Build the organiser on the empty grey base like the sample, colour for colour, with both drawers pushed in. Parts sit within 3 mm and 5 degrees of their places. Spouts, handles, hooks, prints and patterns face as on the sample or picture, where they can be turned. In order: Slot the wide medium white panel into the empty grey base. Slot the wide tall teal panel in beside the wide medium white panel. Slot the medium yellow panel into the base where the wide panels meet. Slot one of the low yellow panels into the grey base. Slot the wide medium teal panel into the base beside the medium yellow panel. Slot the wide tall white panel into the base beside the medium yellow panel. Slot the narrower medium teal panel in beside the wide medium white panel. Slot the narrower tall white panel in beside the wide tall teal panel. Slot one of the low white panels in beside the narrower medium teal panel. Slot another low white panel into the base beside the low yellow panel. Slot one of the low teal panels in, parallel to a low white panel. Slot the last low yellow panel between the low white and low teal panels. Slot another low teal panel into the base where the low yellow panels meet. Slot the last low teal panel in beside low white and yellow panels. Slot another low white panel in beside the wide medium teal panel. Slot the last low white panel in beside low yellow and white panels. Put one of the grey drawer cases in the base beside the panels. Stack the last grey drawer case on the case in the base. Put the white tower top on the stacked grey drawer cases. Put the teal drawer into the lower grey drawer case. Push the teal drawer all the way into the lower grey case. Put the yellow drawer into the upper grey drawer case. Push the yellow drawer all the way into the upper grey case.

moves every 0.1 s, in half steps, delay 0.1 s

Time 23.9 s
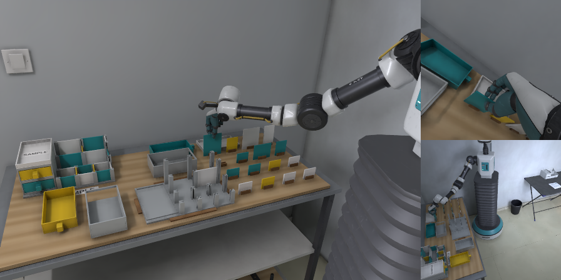C526 R508646554500600499460500592007t515536624i523558625m506558625r490540566l478539559e589593492

Rt500505500i500494500m500495500
Rt500503499i500498499m500499499
Rt501509497i499497498m500497498r500500498l501500499
Rt502514494i498495497m500495496r500500497l501501497
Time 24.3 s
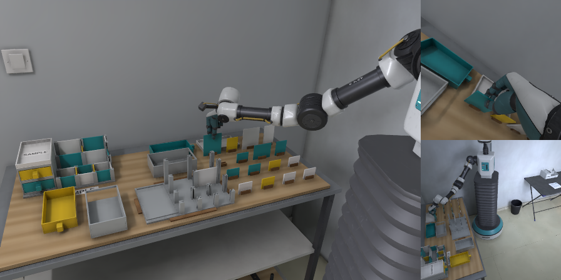C526 R508647554499600500460500592001t515538625i524554626m506554626r490540566l478539559e589593492

Rt502515494i498494497
Ri499492497m499493497r500500497l501500497
Rr500500497l500500498
R502484498l500500498
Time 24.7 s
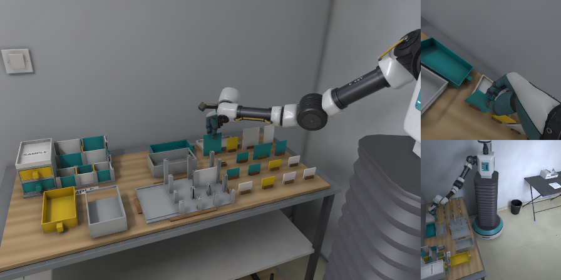C526 R508647554499600500460500592000t515540624i523554625m506554625r490540563l479540556e589593492

R502466498r500500497l500500498
R502448496
R503440492r500500497l500501498
R499440480
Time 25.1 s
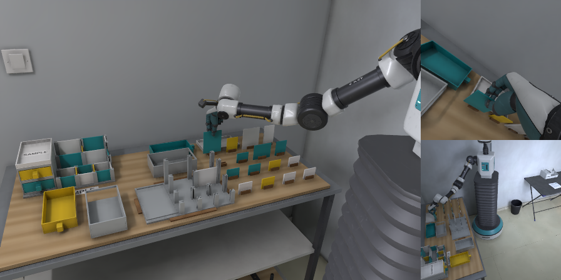C526 R508643553499600500460500592000t515540624i524554625m506554625r491540560l479540554e590593493

R491442459502500500500
R485444433r499501499l500501499
R479444410502500500500
R478446396502500500500
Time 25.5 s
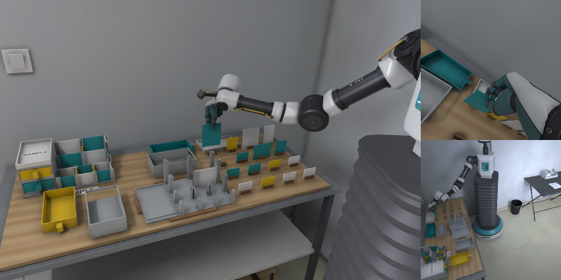C526 R506632547499600501460499592000t515540624i524554625m506554625r490540558l479541552e590595491

R478448392504500502500r500501499l500501499
R480452392
R480454392
R482458396502500500500r500502499
